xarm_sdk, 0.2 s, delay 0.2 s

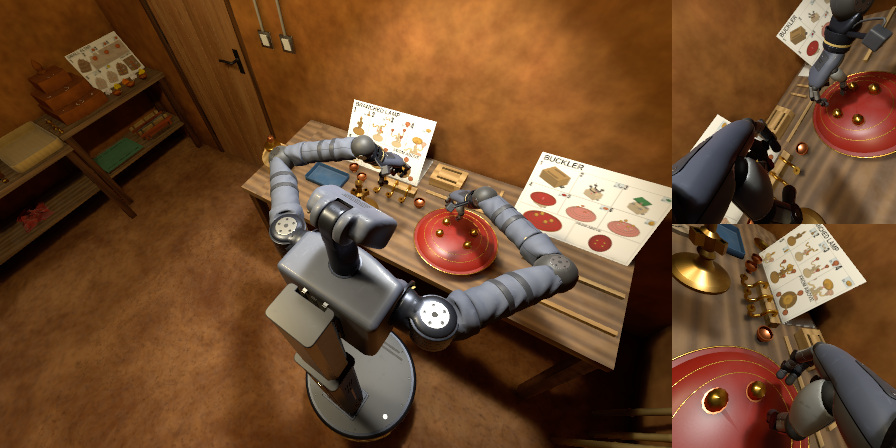R 592 -78 155, 0 0 -100, 61 79 0, 39, tips 15 20 124, 24 74 125, 6 74 125, -10 40 66, -22 39 59. L 490 130 312, 0 0 -100, -89 45 0, 29, tips 16 -17 107, 17 -77 108, 6 -44 74, -10 -40 66, -21 -39 60. Base. Camera -213 -275 1165, 41 44 -80, 60 -79 -12
right.set_servo_cartesian([592.3, -77.7, 154.9, -179.8, 0.1, 142.2])
right.set_gripper_position(348)
right.move_thumb(14.7, 19.6, 124.3)
right.move_index(23.8, 74.0, 125.4)
right.move_middle(6.3, 73.8, 125.3)
right.move_ring(-9.7, 39.8, 65.8)
right.move_little(-21.8, 39.5, 59.4)
left.set_servo_cartesian([489.7, 129.8, 311.6, -179.9, -0.1, -116.5])
left.set_gripper_position(255)
left.move_thumb(15.9, -16.7, 106.6)
left.move_index(16.6, -77.4, 108.1)
left.move_middle(6.3, -43.5, 74.3)
left.move_ring(-9.6, -40.1, 66.1)
left.move_little(-21.4, -38.7, 59.7)
base.move(0.0, 0.0, 0.0)

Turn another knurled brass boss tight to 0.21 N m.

right.set_servo_cartesian([594.9, -118.3, 169.7, -179.9, 0.1, 158.4])
right.move_thumb(14.5, 19.3, 124.0)
right.move_middle(6.5, 74.5, 125.3)
right.move_little(-21.6, 39.5, 59.5)
left.set_servo_cartesian([489.8, 129.8, 311.6, -179.9, -0.1, -116.5])
left.move_thumb(15.9, -15.8, 107.0)
left.move_index(16.6, -77.4, 108.0)
left.move_middle(6.3, -43.5, 74.4)
left.move_ring(-9.6, -40.2, 66.2)
left.move_little(-21.3, -38.7, 59.8)
